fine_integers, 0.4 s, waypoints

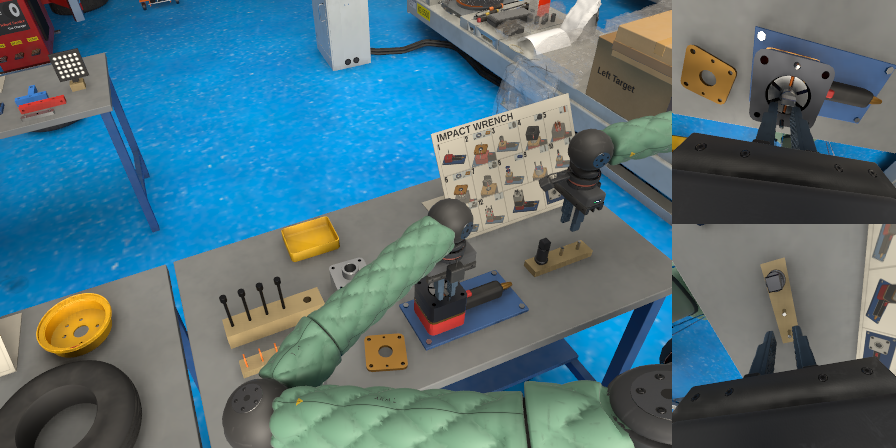R 564 -231 134, 0 0 -100, 98 -19 0, 24. L 579 139 120, 0 0 -100, -19 -98 0, 18. Camera 3 675 1035, 66 -33 -67, -52 -85 -9
56427,-23117,13366,24219,19962,31,2355,57899,13935,12003,-31259,2995,7,1840

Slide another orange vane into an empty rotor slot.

56421,-23129,13368,24209,19963,26,2355,58137,14569,14744,-31259,2994,7,1840
